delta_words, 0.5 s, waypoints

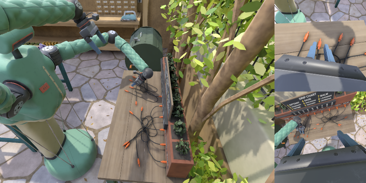R -198 380 772, 50 87 -4, -8 0 -100, 110. L -42 900 1070, -60 76 26, 40 0 91, 26. Base. Camera 1761, -1 68 73, 100 1 0

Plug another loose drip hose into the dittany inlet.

R right 0 tipaway 0 L left 14 down 44 away 6 tipnear 3 tipright 6 B500500500
